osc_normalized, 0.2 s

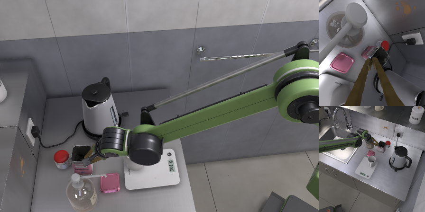R 543 -884 140, 6 -53 -85, 10 -84 53, 1. Camera 875 -326 1145, -53 -39 -76, -61 80 2

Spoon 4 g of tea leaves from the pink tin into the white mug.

[-0.007, 0.051, 0.016, -0.172, -0.017, 0.001, 1.00]
